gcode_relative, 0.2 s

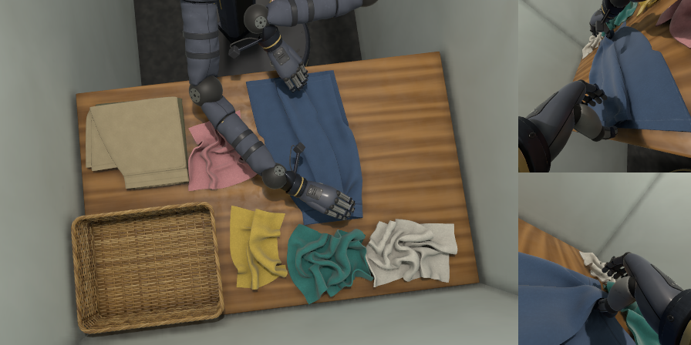R 752 -304 53, 60 29 -74, 67 32 67, 59, tips 15 9 125, 21 84 126, 4 84 126, -13 84 122, -27 86 109. L 368 -175 47, 19 15 -97, -98 11 -18, 60, tips 15 -10 124, 21 -84 126, 4 -84 126, -13 -85 122, -28 -87 109. Base. Camera 609 -501 1169, -7 6 -100, 65 76 0

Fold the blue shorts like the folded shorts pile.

T1 G91 G1 X0.0 Y0.0 Z0.0 A0.0 B0.0 C0.0 S60.0
T2 G91 G1 X0.0 Y0.0 Z0.0 A0.0 B0.0 C0.0 S60.2
